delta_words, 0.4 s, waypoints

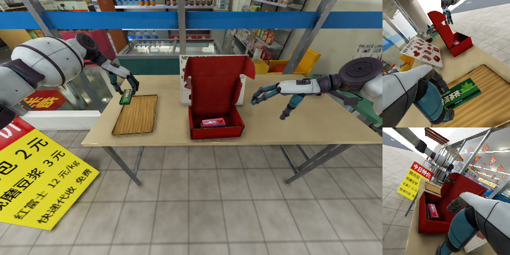R 346 364 441, -28 95 12, -87 -31 40, 119, tips 21 -14 152, 30 129 154, 5 130 155. L -371 409 651, -2 100 -1, -99 -2 -13, 47, tips 21 -24 153, 30 -91 155, 6 -92 154. Base. Head 0 48. Camera 1344, 0 74 67, 100 0 0

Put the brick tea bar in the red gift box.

R right 1 down 1 tipaway 0t500501500i500500501m500499500 L right 85 up 2 near 76 ccw 25 tipright 1 close 15t501487498i500509499m500505499 B500500500
